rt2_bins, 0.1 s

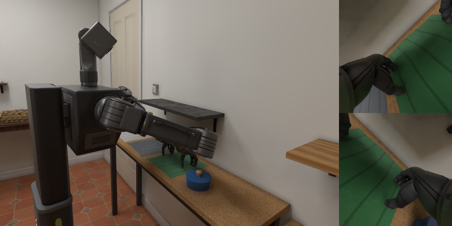R 519 -108 24, 0 0 -100, 100 -9 0, 51, tips 13 8 105, 17 71 105, 3 71 105, -10 71 102, -22 70 93. L 534 79 23, 0 0 -100, -100 8 0, 50, tips 13 -8 105, 18 -71 106, 3 -71 105, -10 -72 102, -23 -73 92. Base. Camera -205 -803 519, 63 75 -20, 77 -64 3

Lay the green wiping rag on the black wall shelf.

0 128 128 126 128 128 128 94 128 128 128 128 128 128 128 128 128 128 128 128 128 128 128 128 128 126 128 128 128 96 128 128 128 128 128 128 128 128 128 128 128 128 128 128 128 128 128 128
